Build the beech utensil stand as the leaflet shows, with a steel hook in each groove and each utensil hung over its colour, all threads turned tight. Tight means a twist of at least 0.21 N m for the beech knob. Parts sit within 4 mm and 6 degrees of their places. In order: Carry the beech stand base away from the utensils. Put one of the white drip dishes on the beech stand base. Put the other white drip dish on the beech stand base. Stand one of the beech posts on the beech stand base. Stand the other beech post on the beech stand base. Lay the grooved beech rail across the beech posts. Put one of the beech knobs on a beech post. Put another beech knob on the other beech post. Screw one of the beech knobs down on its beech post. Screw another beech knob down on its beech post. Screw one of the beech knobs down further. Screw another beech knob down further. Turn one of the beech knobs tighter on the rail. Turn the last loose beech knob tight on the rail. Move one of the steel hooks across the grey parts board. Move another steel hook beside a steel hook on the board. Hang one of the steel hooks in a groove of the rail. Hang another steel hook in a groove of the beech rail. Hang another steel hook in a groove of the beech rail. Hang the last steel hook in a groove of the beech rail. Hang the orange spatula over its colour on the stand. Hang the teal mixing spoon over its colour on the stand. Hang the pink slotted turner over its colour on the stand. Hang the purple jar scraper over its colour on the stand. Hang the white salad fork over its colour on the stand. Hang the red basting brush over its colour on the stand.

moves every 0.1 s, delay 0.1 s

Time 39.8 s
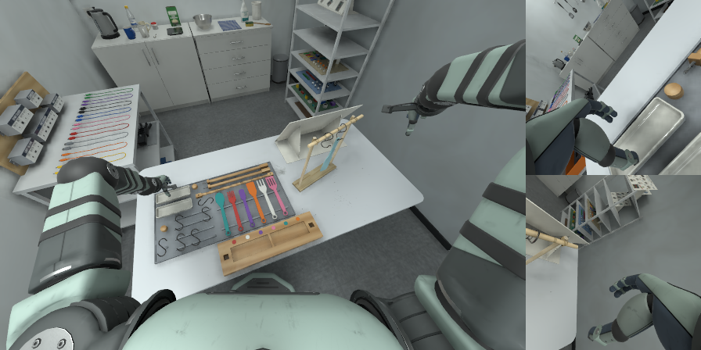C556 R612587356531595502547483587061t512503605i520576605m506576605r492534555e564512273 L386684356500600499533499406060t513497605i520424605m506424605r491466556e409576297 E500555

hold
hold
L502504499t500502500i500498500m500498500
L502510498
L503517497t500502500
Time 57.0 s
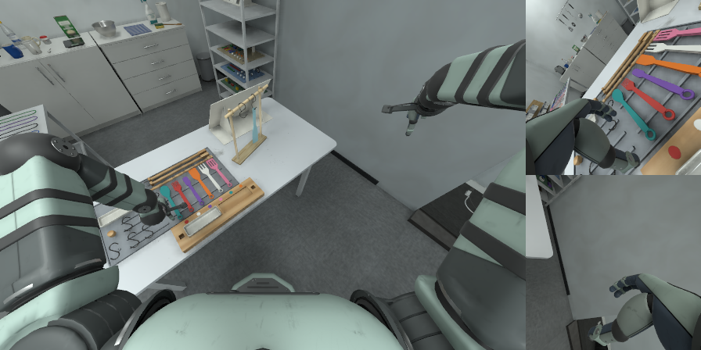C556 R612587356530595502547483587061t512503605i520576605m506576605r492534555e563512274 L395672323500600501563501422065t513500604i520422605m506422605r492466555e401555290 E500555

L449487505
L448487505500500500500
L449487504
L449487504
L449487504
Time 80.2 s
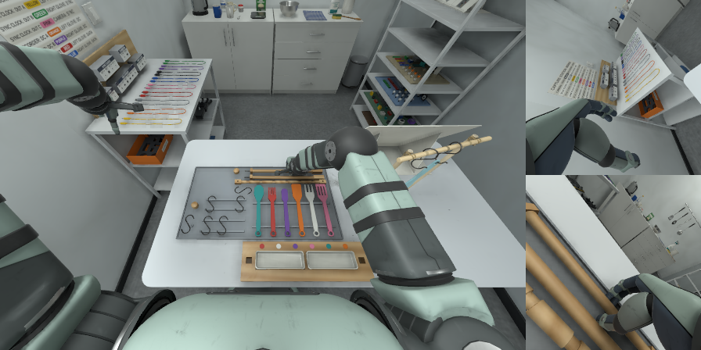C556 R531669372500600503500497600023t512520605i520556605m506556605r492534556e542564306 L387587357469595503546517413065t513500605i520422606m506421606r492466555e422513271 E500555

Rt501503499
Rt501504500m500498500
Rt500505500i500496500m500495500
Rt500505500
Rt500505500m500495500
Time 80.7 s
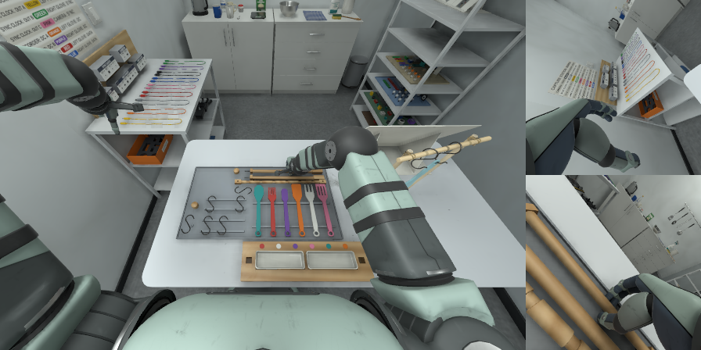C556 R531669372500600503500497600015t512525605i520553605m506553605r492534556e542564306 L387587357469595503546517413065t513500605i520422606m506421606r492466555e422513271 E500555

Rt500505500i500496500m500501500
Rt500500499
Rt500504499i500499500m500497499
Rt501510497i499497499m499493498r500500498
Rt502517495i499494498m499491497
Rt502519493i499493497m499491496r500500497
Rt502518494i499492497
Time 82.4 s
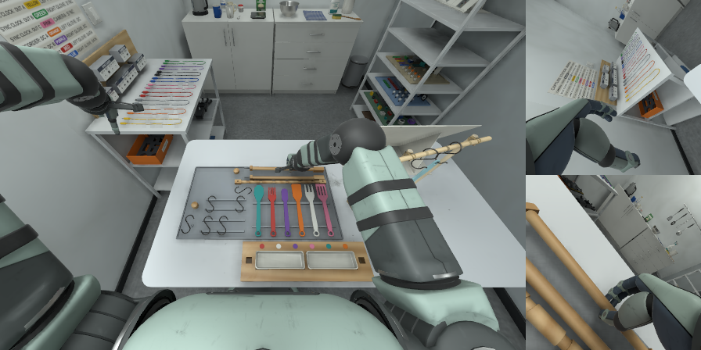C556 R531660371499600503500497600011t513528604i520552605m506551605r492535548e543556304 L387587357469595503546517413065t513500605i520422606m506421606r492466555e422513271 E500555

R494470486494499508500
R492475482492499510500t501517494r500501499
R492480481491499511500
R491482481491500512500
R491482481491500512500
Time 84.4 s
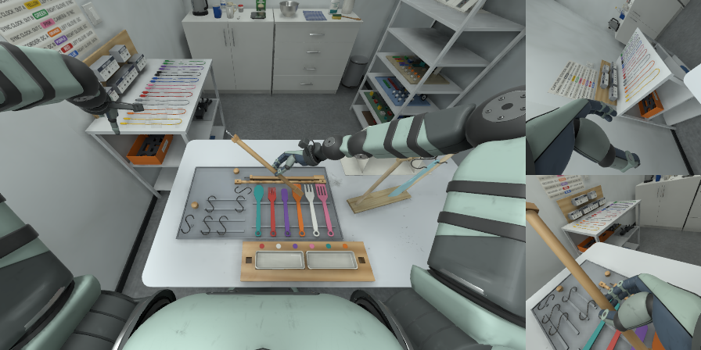C556 R510619335427554457474536589011t513528604i520552605m506551605r492536547e582537290 L387587357469595503546517413065t513500605i520422606m506421606r492466555e422514271 E500555

R496484488499500514500
R497485489500500514500
R498485489501500515500
R500487489501500515500
R502488490502500515500
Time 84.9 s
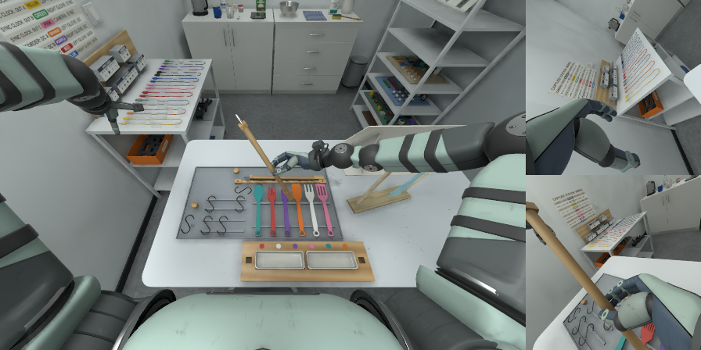C556 R508610329416533457465527589011t513528604i520552605m506551605r492536547e592543288 L387587358469595503546517413065t513500605i520422606m506421606r492466555e422514271 E500555

R503490490502501514500
R504492489503501514500
R506493489503501514500
R508494490504501514500
R510496490504502514500
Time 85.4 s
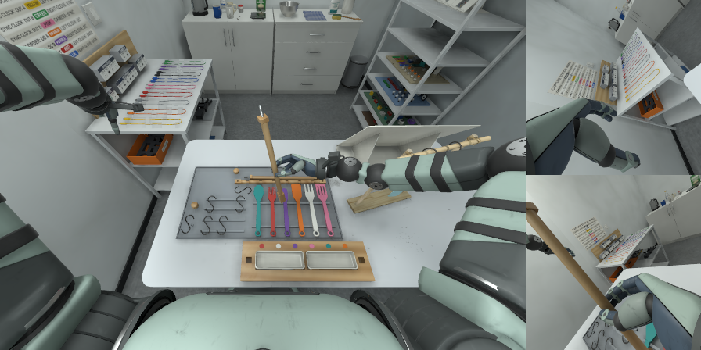C556 R511606325409513460461513591011t513528604i520552605m506551605r492536547e601554285 L387587358469595503546517413065t513500605i520422606m506421606r492466555e422514271 E500555

R510497490505502514500
R511498491505502514500
R513499491505502514500
R514501491506503513500
R514502491506503513500
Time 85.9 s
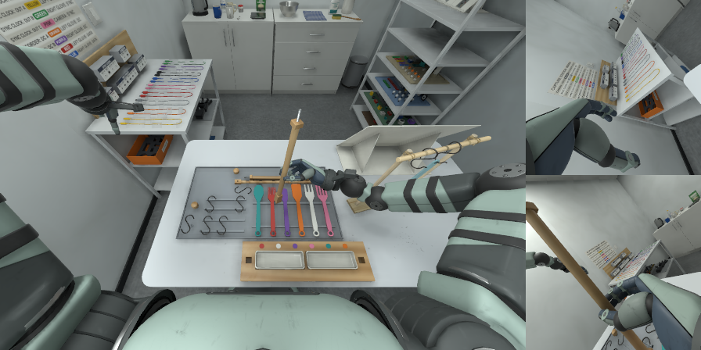C556 R517605320407493464464494593011t513528604i520552605m506551605r492536547e606567283 L387587358469595503546517413065t513500605i520422606m506421606r492466555e422514271 E500555

R514502491506503513500
R514501491506502513500
R513501492505502512500
R510501493504502509500e501522496
R505501496502502505500e501515496
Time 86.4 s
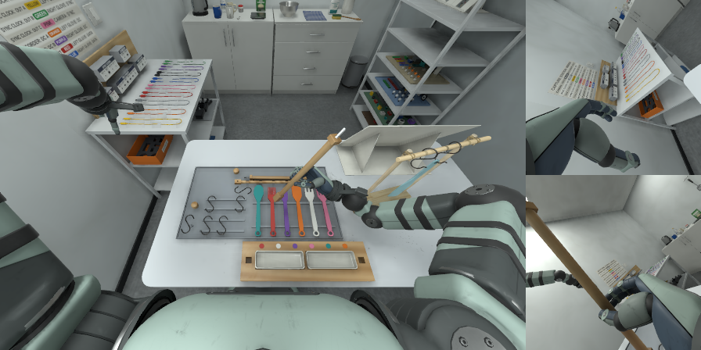C556 R524605316409477466471478593011t513528604i520552605m506551605r492536547e608580281 L387587358469595503546517413065t513500605i520422606m506421606r492466555e422514271 E500555

R501500498501501502500
R500499499
hold
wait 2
R499499499
hold
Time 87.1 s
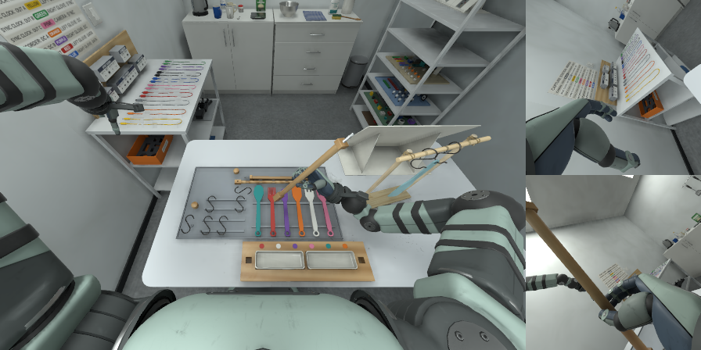C556 R524606316409476467472477593011t512528604i520552605m506551605r492536547e608582280 L387587358469595503546517413065t513500605i520422606m506421606r492466555e422514272 E500555

hold
hold
B498497497
B492489487
B483478473
B474467459
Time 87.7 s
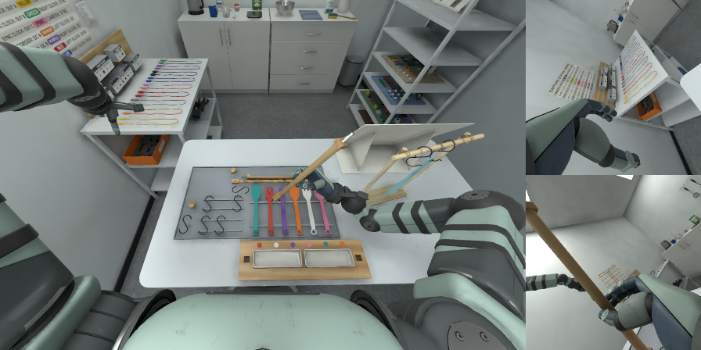C556 R525606315409476467472477593011t512528604i520552605m506551605r492536547e611582279 L388588357470595502546517413065t513500605i520422606m506421606r492466555e424513270 E500555

B467458448
B464454442
B462452440
R496499500 B463453441
B466458447
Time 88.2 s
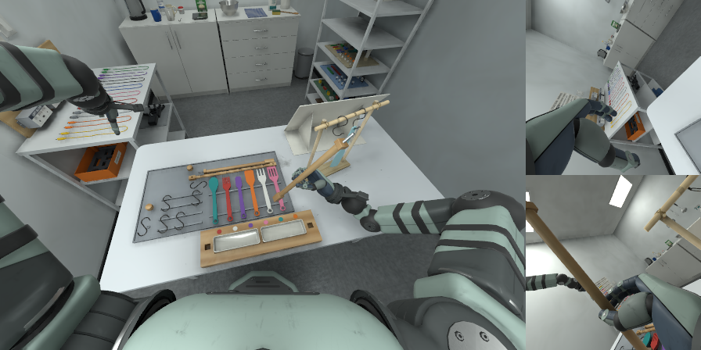C556 R524606316409475467472477593011t512528604i520552605m506551605r492536547e607582280 L387587357469595503546517413065t513500605i520422606m506421606r492466555e421513271 E500555

Rt501516494m499490495 B473466457
B480475469
B489486483
hold
hold
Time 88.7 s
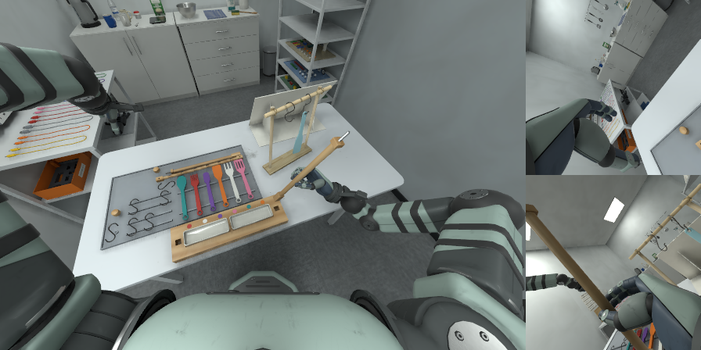C556 R523606317409475467472476593011t512528604i520551605m505551605r492536547e606582282 L386586358469595503546518413065t513500605i520422606m506421606r492466555e420514273 E500555

hold
hold
hold
hold
hold
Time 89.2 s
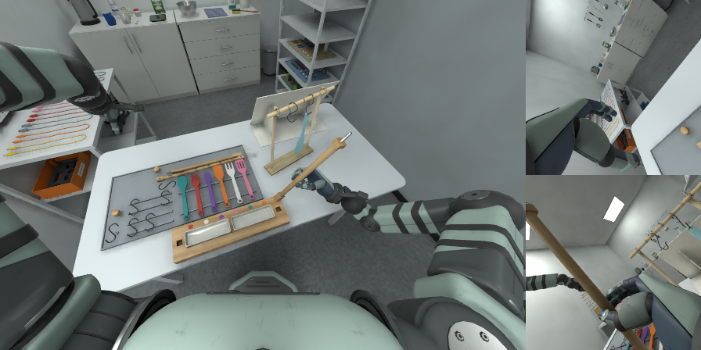C556 R524606316409476467472476593011t512528604i520551605m505551605r492536547e608582281 L387587358469595503546517413065t513500605i520422606m506421606r492466555e422514272 E500555

hold
hold
hold
R501505498e500508498
R502513497e501514496
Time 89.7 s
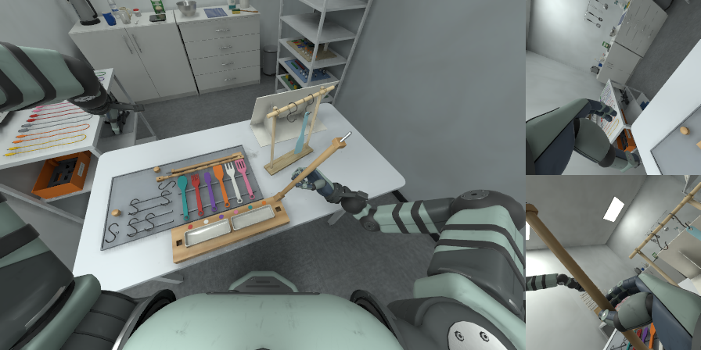C556 R524607316409476467472476593011t512528604i520551605m505551605r492536547e608583280 L387587358469595503546517413065t513500605i520422606m506421606r492466555e422514272 E500555

R503523496m500491496e497523497
R503530496e496529495
R502532496501500500500e496531493
R502529497e494528494
R501522498e493521497
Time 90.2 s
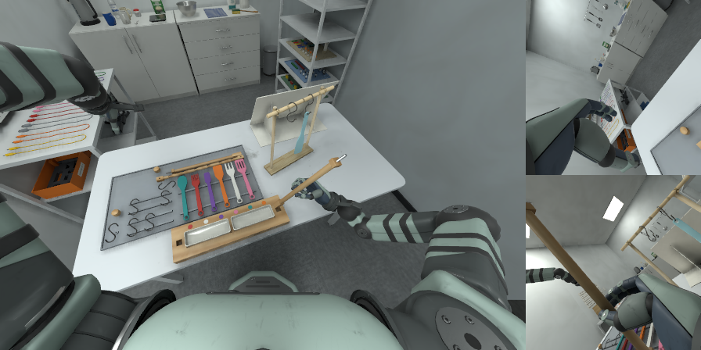C556 R526621315409476467472476593011t512528604i520551605m506551605r492536547e607596277 L387587358469595503546517413065t513500605i520422606m506421606r492466555e422514272 E500555

R500515498e495515498
R500508499
R500502499
hold
hold
R499501502501498500500
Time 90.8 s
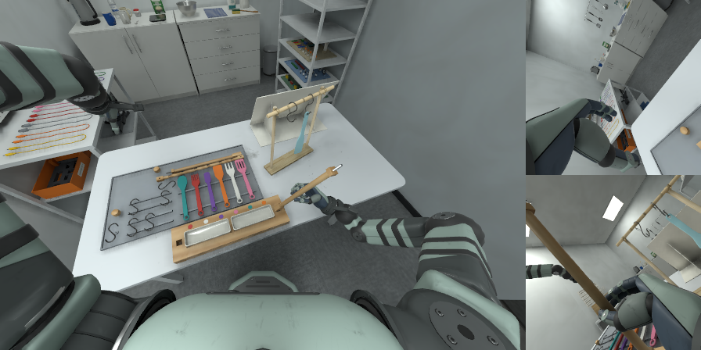C556 R526626315409476466472476593011t512528604i520551605m506551605r492536547e606600276 L387587358469595503546517413065t513500605i520422606m506421606r492466555e422514272 E500555

R499504505501497500500e495508500
R499506505501497500500e495510499
R500506504501498500500e495509499
R500504502
R500503500
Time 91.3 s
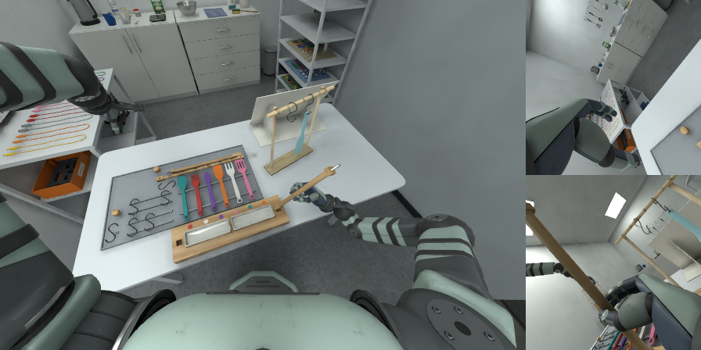C556 R526629317410477462468475591011t512528604i520551605m506551605r492536547e603604276 L387587358469595503546517413065t513500605i520422606m506421606r492466555e422514272 E500555

hold
hold
hold
R500501499
hold
hold
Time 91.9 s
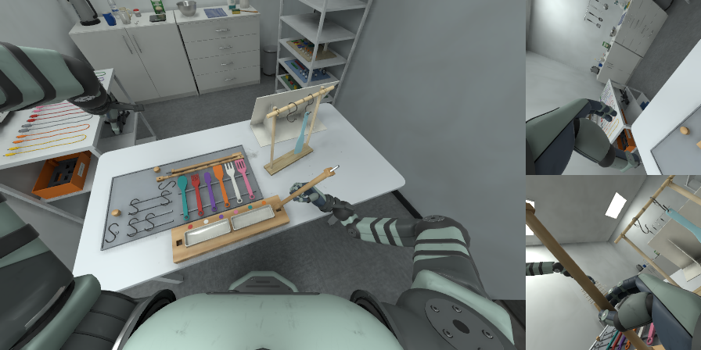C556 R526630317410477462468474591011t512528604i520551605m506551605r492536547e603605276 L387587358469595503546517413065t513500605i520422606m506421606r492466555e422514272 E500555

hold
R499501499
Rt502517494
R500501499
hold
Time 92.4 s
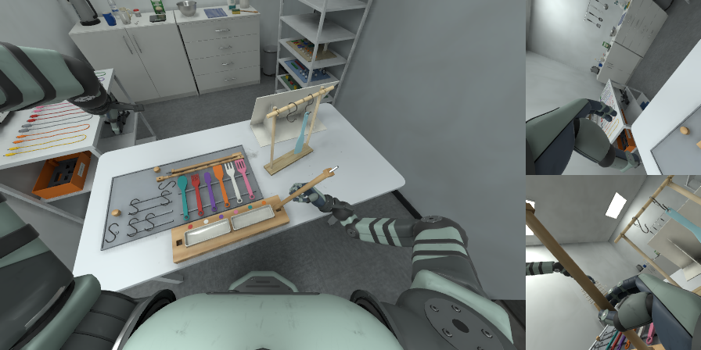C556 R526630317410477462468474591011t513528604i520551605m506551605r492536547e602606276 L387587358469595503546517413065t513500605i520422606m506421606r492466555e422514272 E500555

hold
hold
R499498499
R500497498
R503498497
R506499496
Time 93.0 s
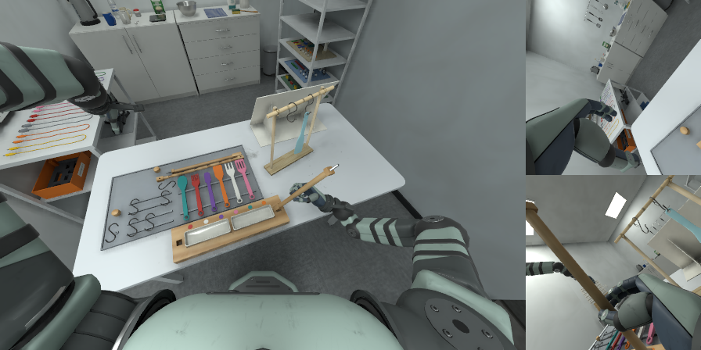C556 R526630317410477462468474591011t513528604i520551605m506551605r492536547e603605276 L387587358469595503546517413065t513500605i520422606m506421606r492466555e422514272 E500555

R508500495
R508500495500500499500
R501499499498500495500e508490497
R492497503496500491500
R486496505495500489500
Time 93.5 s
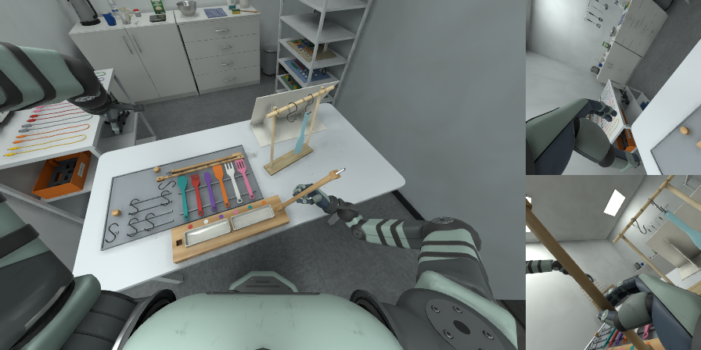C556 R527630317409481463467479592011t512528604i520551605m506551605r492536547e606601275 L387587358469595503546517413065t513500605i520422606m506421606r492466555e422514272 E500555

R484497505495500488500
R484498506495500489500
R485500506496500490500
R486500505497500492500
R489501504497500493500
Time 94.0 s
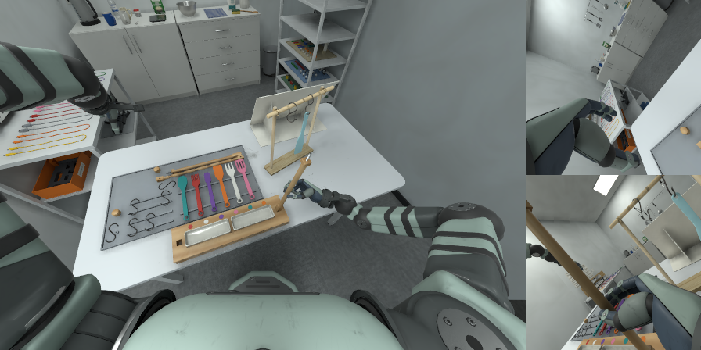C556 R519630320407495465465493593011t513528604i520551605m506551605r492536547e607590279 L387587358469595503546517413065t513500605i520422606m506421606r492466555e422514272 E500555

R494500502
hold
R499499498500500499500
hold
R500499499
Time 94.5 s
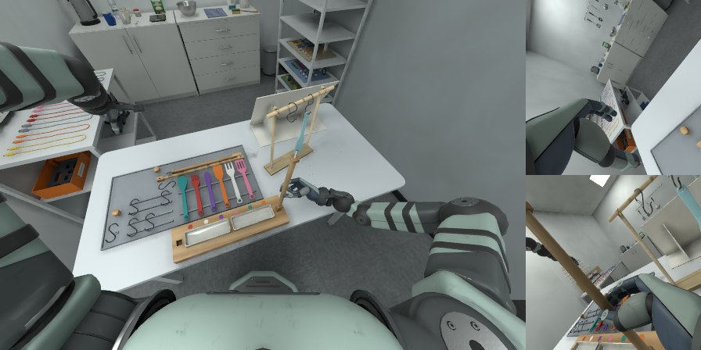C556 R518630321406498465465496594011t513528604i520551605m506551605r492536547e607588280 L387587358469595503546517413065t513500605i520422606m506421606r492466555e422514272 E500555

R500500500
R499502500
R497505500499499498500
R496507501
R496507501499500498500
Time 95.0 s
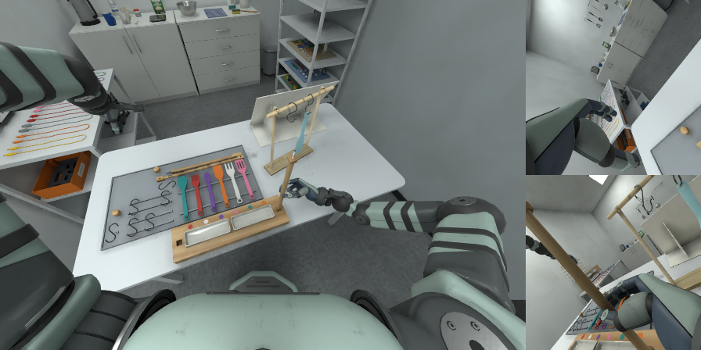C556 R517632322407500464464498593011t513528604i520551605m506551605r492536547e606589281 L387587358469595503546517413065t513500605i520422606m506421606r492466555e422514272 E500555

R498507500
R499506499
R500504499
hold
hold
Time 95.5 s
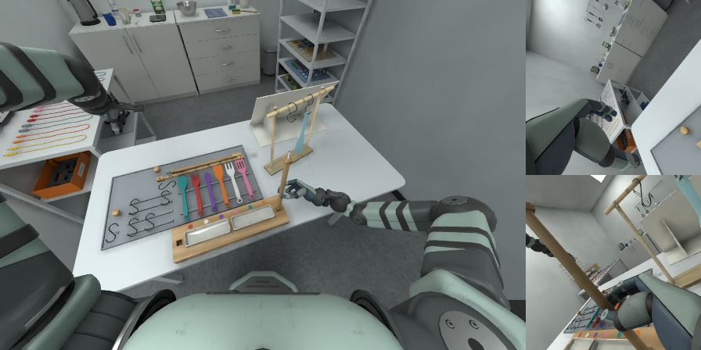C556 R516634322407500464464498593011t514528604i520551605m506551605r492536547e605590282 L387587358469595503546517413065t513500605i520422606m506421606r492466555e422514272 E500555

Rt501513496i499494498m499493498
Rt500504499i500498499m499498499
Rt500499500i500501500m500501500
hold
Rt499499500i500501500m500501500
Ri500501500
Rt500497500i500503500m500503500
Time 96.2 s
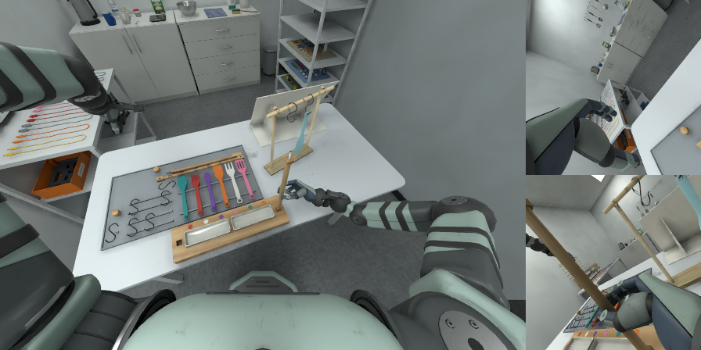C556 R516635322407500464464499593015t514526605i520553605m506553605r492536547e605591282 L387587358469595503546517413065t513500605i520422606m506421606r492466555e422514272 E500555

Rt499493500i500507501m500506500r500499502
Rt499491500i500510501m500509500r500499504
Ri500507500r500498505
Rm499505500r500499505
Rm499502500r500499505
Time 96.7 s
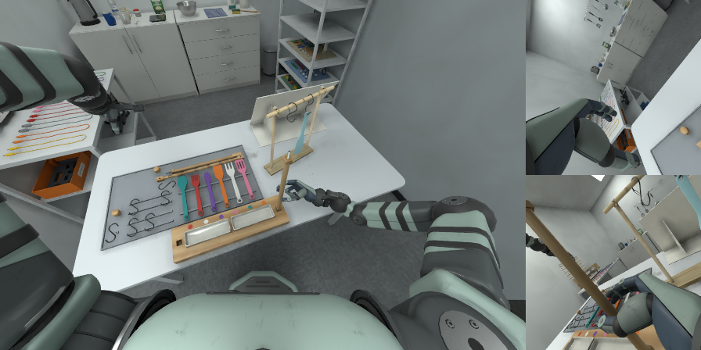C556 R516635322407500464464499593032t513517605i520562605m506562605r492534552e605591281 L387587358469595503546517413065t513500605i520422606m506421606r492466555e422514272 E500555

hold
hold
hold
hold
hold
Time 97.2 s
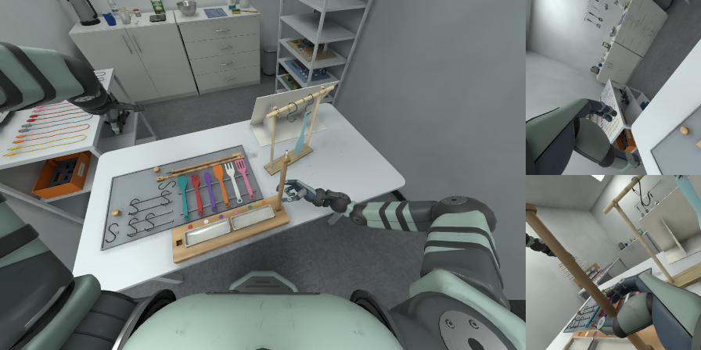C556 R516635322407500464464499593033t513516605i520562605m505563605r492533555e605591281 L387587358469595503546517413065t513500605i520422606m506421606r492466555e422514272 E500555

R504499500
R510499503
R518499506
R523499508
R520499507
